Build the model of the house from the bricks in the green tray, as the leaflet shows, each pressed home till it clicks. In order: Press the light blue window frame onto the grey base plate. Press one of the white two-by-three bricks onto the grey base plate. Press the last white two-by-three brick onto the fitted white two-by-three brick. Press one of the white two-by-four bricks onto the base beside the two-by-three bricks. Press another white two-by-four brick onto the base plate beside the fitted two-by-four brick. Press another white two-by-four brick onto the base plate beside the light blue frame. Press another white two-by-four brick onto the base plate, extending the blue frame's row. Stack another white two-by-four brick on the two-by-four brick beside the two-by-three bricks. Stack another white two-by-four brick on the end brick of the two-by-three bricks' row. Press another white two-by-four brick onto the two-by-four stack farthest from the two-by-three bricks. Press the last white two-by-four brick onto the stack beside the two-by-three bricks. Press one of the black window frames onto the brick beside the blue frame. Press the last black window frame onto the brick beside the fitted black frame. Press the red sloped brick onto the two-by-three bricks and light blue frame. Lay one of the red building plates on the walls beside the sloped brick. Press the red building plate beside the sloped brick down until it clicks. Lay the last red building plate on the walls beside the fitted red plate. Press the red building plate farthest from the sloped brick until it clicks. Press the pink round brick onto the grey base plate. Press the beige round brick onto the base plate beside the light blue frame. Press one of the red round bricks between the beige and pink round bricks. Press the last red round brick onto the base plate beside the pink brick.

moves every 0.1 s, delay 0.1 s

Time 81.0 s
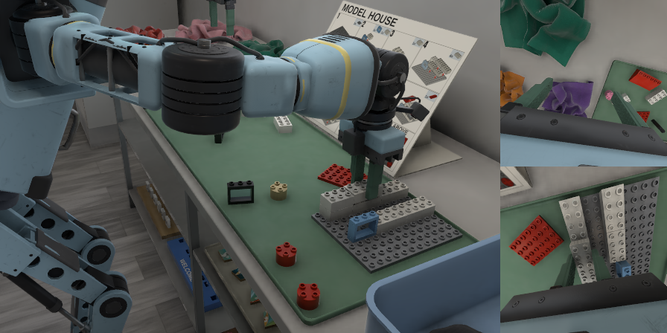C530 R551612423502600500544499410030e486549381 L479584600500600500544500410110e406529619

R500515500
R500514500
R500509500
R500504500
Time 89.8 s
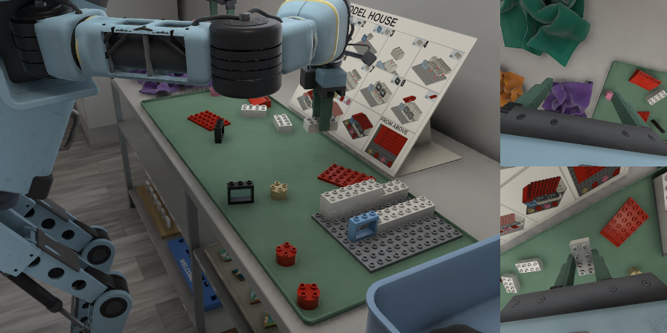C530 R541601466501600502524502403030e498545400 L480584600500600500544500410110e406529619

R532500455499492500500e494502487
R533499455499492500500e496500492
R533500456500492500500
R530503461500493499500
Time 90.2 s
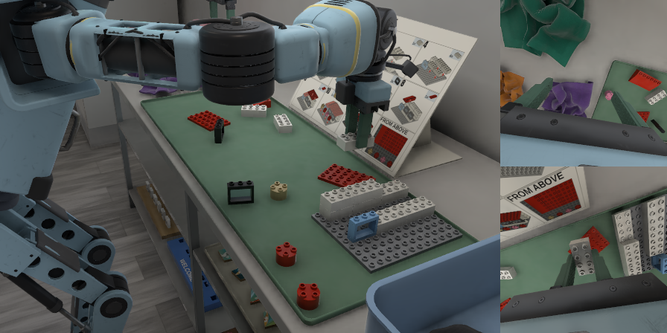C530 R553601448500600502534502406030e496545396 L480584600500600500544500410110e406530619

R526507465499494499500
R519512473499495500500
R513516482500496500500
R507514491
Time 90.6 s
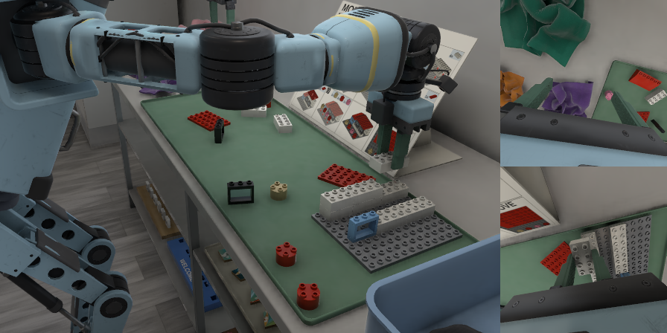C530 R565605432500600502543502410030e496548397 L480584600500600500544500410110e406530619

R503510497
hold
hold
R499500500
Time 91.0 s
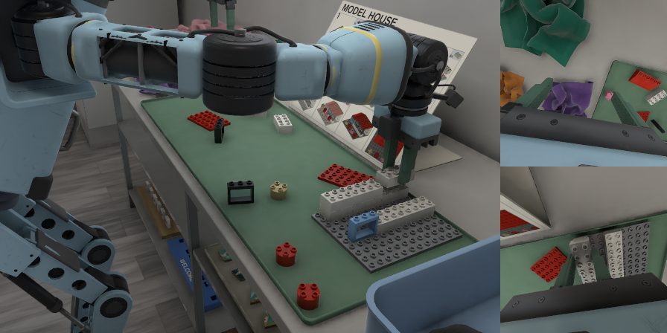C530 R566608431500600502544502410030e497549397 L480584600500600500544500410110e406530619

hold
hold
hold
R498504500
R495507500501500501500
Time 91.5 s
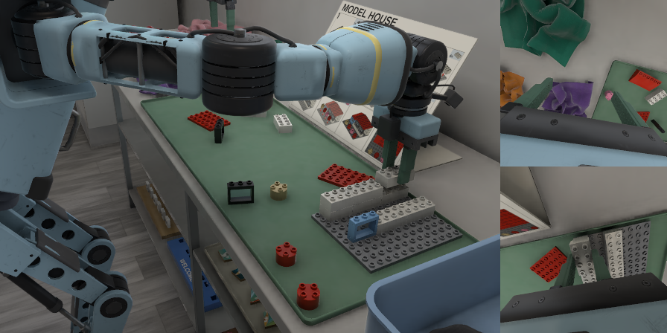C530 R566608431500600502544502410030e496550397 L480584600500600500544500410110e406530619

R495508499
R498507499
R500504498
R500503497
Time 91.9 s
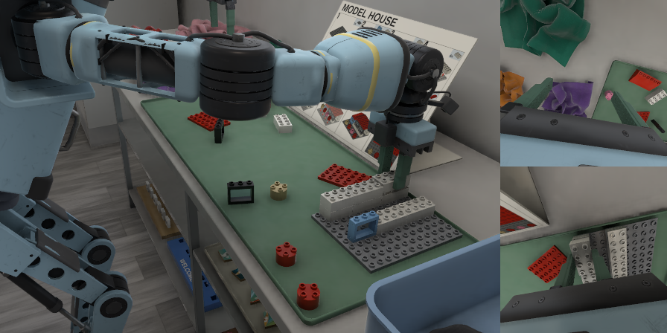C530 R565611430500600503544503410030e496551396 L479584600500600500544500410110e406530619

R499502498
R498503500
R499506501
R500510500
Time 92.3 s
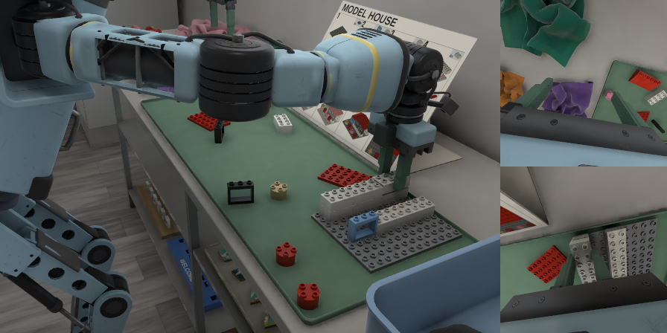C530 R565611430500600503544503410030e496551395 L480584600500600500544500410110e406530619

R500514500e500502502
R500518500e502502503
hold
hold
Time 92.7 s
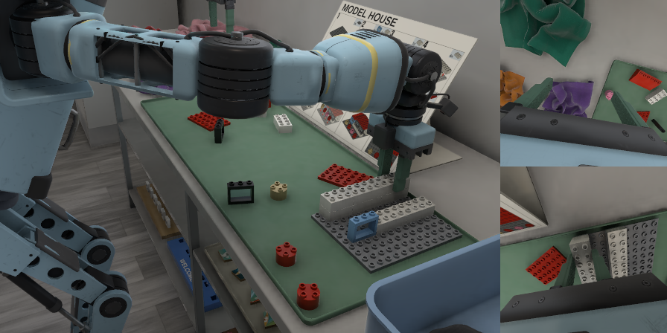C530 R565612430501600503544503410030e496550396 L479584600500600500544500410110e406530619

R500509500
R500504500
R500503500
hold
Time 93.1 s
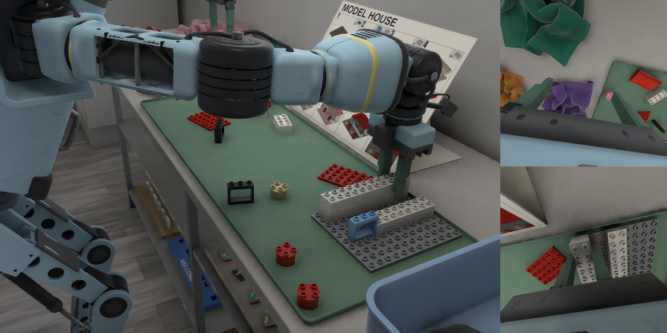C530 R565612430501600503544502410030e496550395 L479584600500600500544500410110e406530619

R500502500
hold
R500502500500500501516
hold
R500499500
